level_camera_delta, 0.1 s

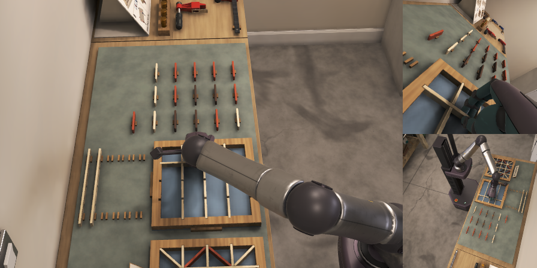R -39 1215 921, 3 100 5, -3 -5 100, 1, tips 15 39 124, 24 55 125, 7 55 125, -10 43 56, -22 42 50. Base. Camera 1254, -1 77 64, 100 2 0

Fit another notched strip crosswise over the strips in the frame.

R500500500500500500499t501511496i499495498m499494497r500499500l500500500
